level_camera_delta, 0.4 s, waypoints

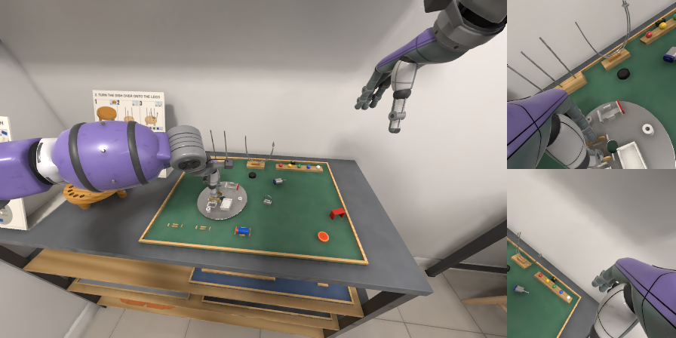R 247 128 335, 0 100 0, 0 0 100, 96, tips 15 -12 123, 21 106 124, 4 106 125, -13 107 122. L -117 383 366, 0 99 -11, 0 -11 -99, 5, tips 15 -32 124, 16 -60 125, 6 -43 74, -10 -40 66. Base. Head 0 39. Camera 426, 0 63 78, 100 0 0

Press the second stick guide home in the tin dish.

R500500500 L499511498500500500499t500500500i500498501m500500500r500500499 B500500500 E500500
